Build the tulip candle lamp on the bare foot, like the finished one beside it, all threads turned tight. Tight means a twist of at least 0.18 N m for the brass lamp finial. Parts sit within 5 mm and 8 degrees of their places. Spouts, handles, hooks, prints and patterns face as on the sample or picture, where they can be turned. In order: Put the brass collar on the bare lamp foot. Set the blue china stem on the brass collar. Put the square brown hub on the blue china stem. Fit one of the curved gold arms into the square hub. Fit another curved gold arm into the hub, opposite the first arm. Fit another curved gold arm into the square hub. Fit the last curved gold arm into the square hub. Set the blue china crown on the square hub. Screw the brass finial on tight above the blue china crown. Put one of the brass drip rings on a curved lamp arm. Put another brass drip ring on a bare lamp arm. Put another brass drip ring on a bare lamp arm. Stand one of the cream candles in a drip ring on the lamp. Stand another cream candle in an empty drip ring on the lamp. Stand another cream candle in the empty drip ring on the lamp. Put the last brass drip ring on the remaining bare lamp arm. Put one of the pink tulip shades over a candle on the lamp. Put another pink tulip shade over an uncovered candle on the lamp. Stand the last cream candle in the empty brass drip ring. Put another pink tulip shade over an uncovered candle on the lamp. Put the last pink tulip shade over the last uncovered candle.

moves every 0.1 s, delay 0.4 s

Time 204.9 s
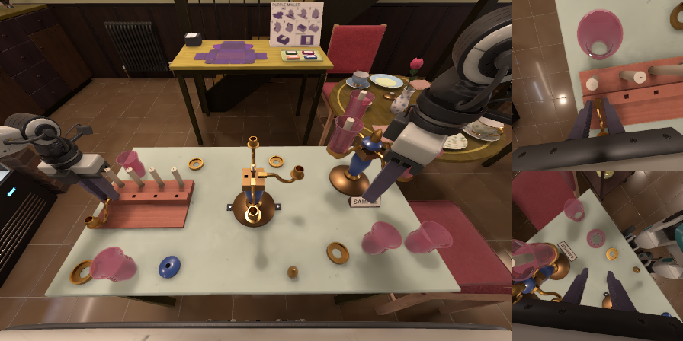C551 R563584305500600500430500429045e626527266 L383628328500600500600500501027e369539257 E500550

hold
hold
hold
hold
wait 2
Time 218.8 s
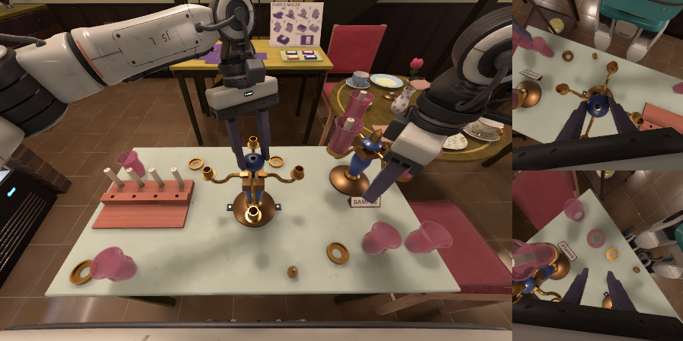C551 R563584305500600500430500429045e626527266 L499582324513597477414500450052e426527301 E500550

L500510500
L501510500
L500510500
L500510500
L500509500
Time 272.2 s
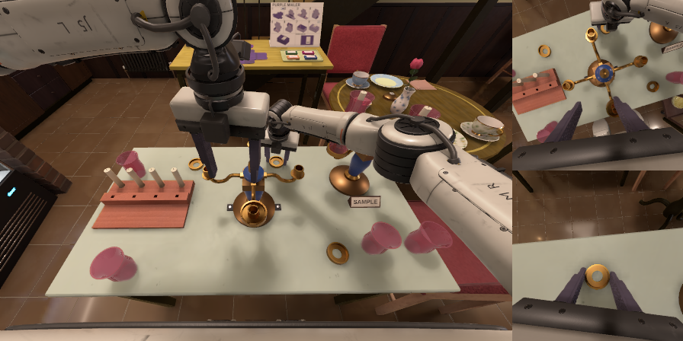C551 R520637376506597525597500476057e559549302 L486575311501600503599500486076e413515295 E500550

R493451493499495500500 L473530536503494500500
R489452490499495500500 L474532534503494500500
R486453487500495500500 L474533533502494500500
R485454485500496500500 L475534533502494500500
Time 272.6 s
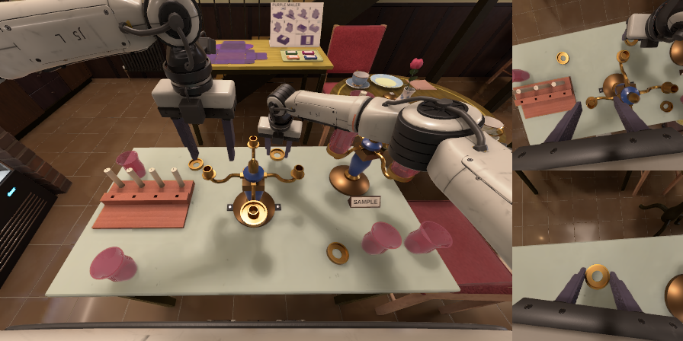C551 R520624376505596526598500480057e563542303 L473581329500600506600500498076e405519292 E500550

R484455484499496500500e498472497 L475535533502494500500
R482457482499496499500 L476535532503494501500
R480460480500495499500 L476535532503494501500
R478471478500494500500 L476534533503493500500
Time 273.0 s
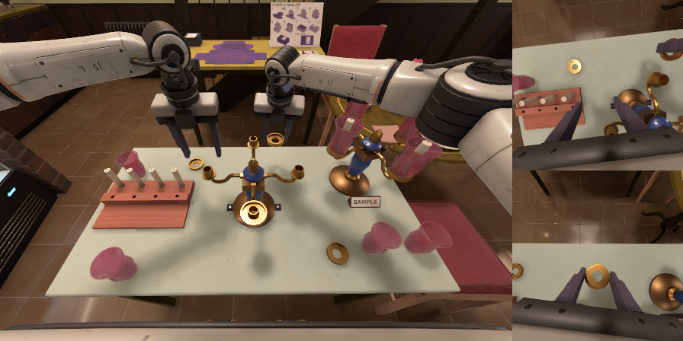C551 R515603372503596526599500488057e567530302 L461595344500600508600500507076e402527292 E500550

R477485478499494501500 L476534532503493500500
R478499479499496500500 L480530528502495500500
R482508482500497500500 L484526523502496500500
R489512490500498500500 L491519514502497500500
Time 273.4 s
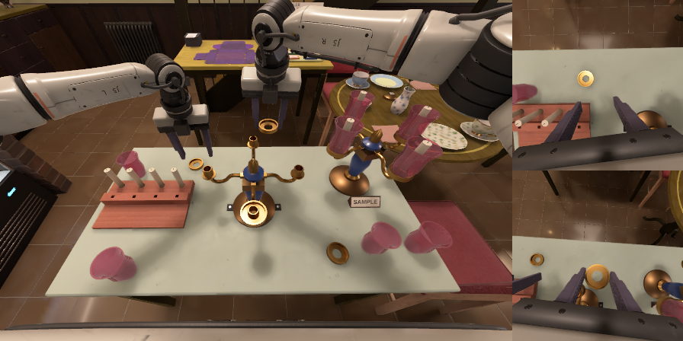C551 R508584364502596526600499494057e566519301 L450611358498599510599500516076e404535294 E500550

R497511497 L498513505502498501500
R500507500 L501507502
R501503500500499500500
hold
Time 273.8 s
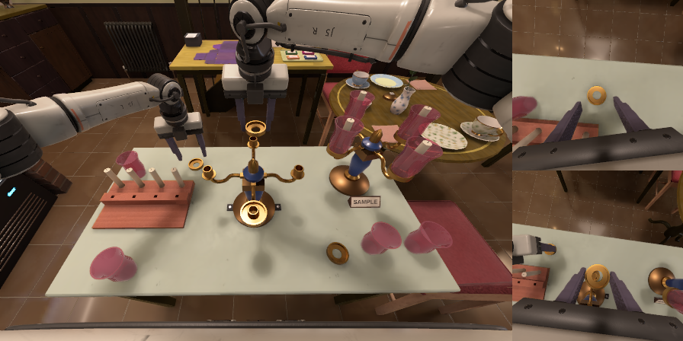C551 R498581355500596526600499501057e564517301 L440624370497599512597500524076e409542296 E500550

R500500500
hold
hold
R500501500
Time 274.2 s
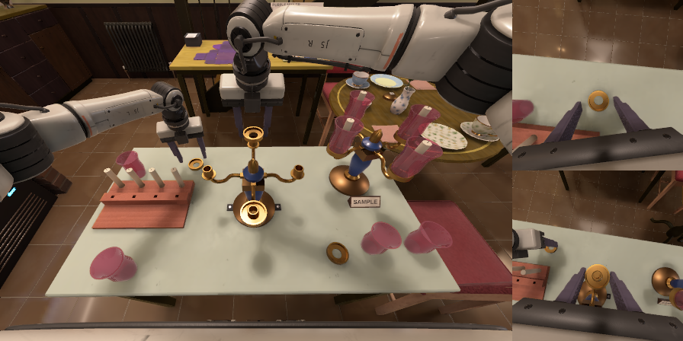C551 R498585354500597526600499502057e564518301 L440628371496599514597500526076e411544296 E500550

R500503500
R499505500
R499506500
R500506500
R500506500
R500505500
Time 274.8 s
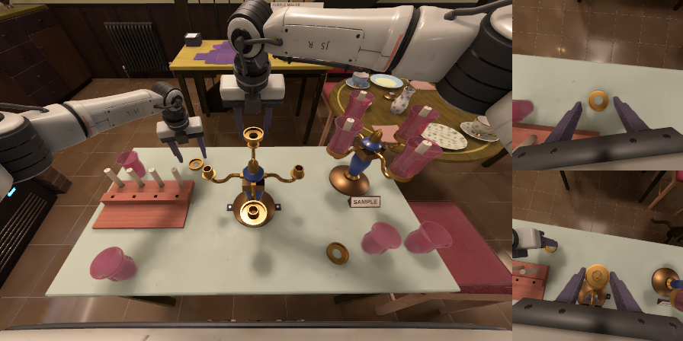C551 R498585354500597526600499503057e564518301 L440628371496599514597500526076e410544296 E500550

R500505500
R500506500
R500506500
R500505500
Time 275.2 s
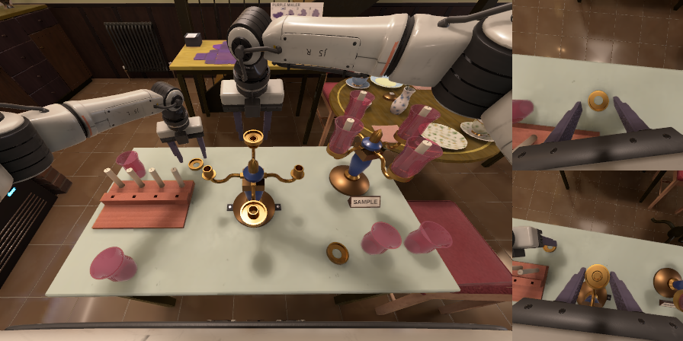C551 R497588354500597526600499503057e564520301 L440628371496599514597500526076e410544296 E500550

R500505500
R500505500500499500514
R500504500
hold
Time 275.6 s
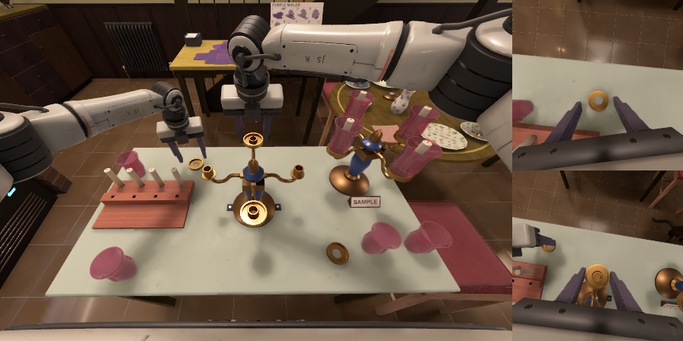C551 R497590354500597526600499503057e564521302 L440628371496599514597500526076e410544296 E500550

hold
hold
hold
hold
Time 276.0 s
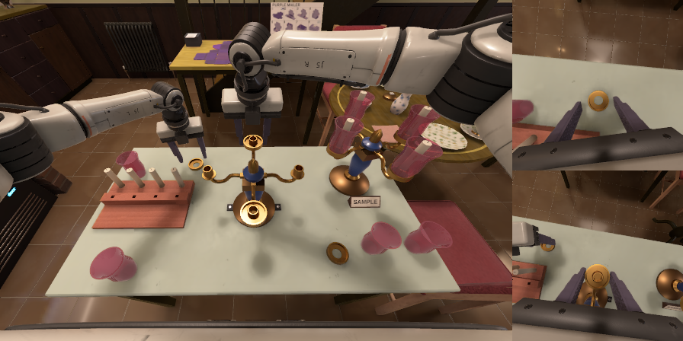C551 R497592354500597526600500504057e564522302 L440628372496599514597500526076e410544296 E500550

L500500500
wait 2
R500491500 L500506500
R500483500 L501512500
R500481501 L501517500
R500485500 L500519500
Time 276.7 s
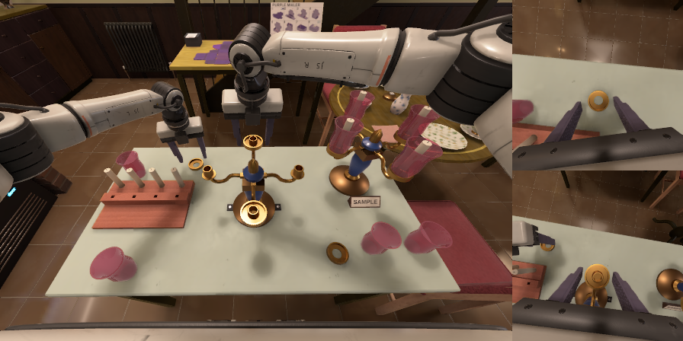C551 R497593354500597526600499504071e564522302 L440628372496599514597500526076e410544296 E500550

R500492500 L499516500
R500498500 L500510500
L500504500
hold
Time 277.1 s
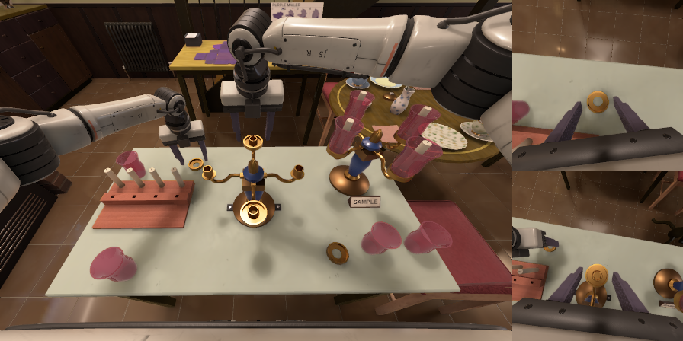C551 R497588354500597526600499504071e564520301 L440631372496599514597500526076e412547296 E500550

hold
L500500500500500500476
hold
hold
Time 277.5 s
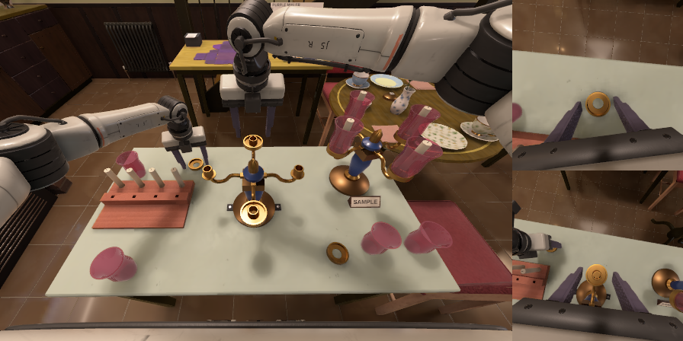C551 R497585354500597526600499504071e564518301 L440637372496599514597500526076e413549296 E500550

hold
hold
hold
L500500500500500500494
hold
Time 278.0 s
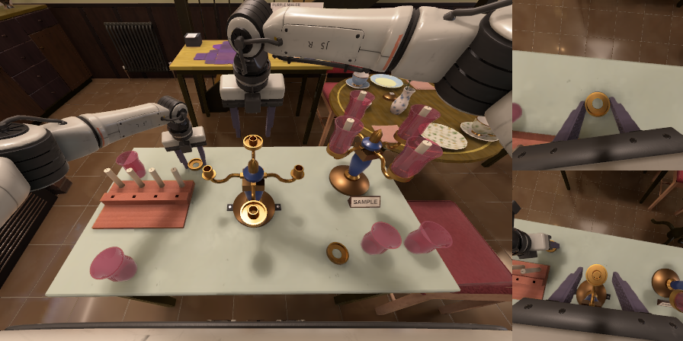C551 R497585354500597526600499504071e564519301 L440637371496599514597500526057e413549296 E500550

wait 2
R501493499499502500500 L500492500
R503487497499504500505 L501482499
R512487486498506500500 L505472492
R523490475498507501500 L510465483
R531493466497508501500 L514461476
R535494462496510500500 L516459473
R536495461496510500500 L517459472e486476494
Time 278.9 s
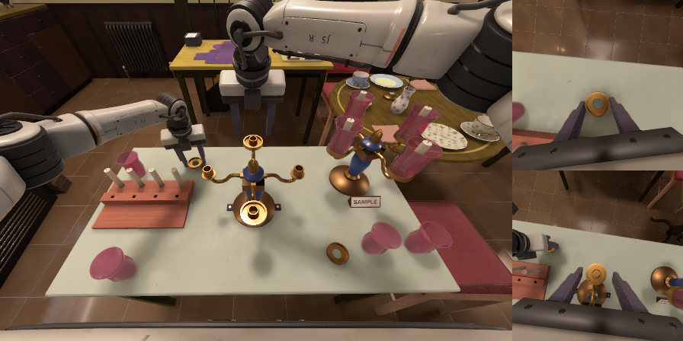C551 R498583354500597525600499502071e563517301 L440635371496599514597500526057e412547296 E500550

R536497460496510500500 L517459472e489477494
R536500460496511500500 L517459472e493477495
R536506460495512500500 L517460471
R535512461495512501500e535504482 L517461471
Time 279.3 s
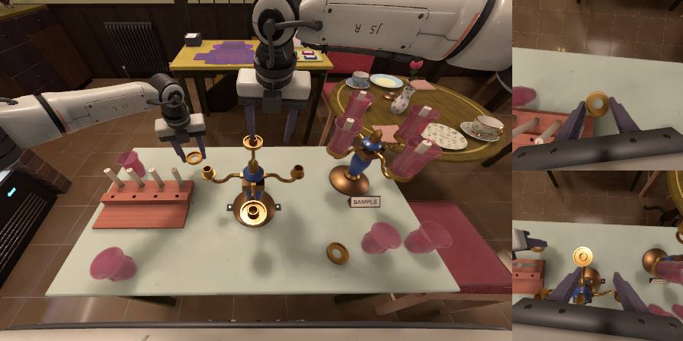C551 R510579341502598521599500488076e578514298 L446617362496599515597500526057e403538293 E500550

R533517463496511501500 L519459471
R531525465496511501500 L519462469
R528531468496512501500 L519466468
R526535471496511501500 L518474469
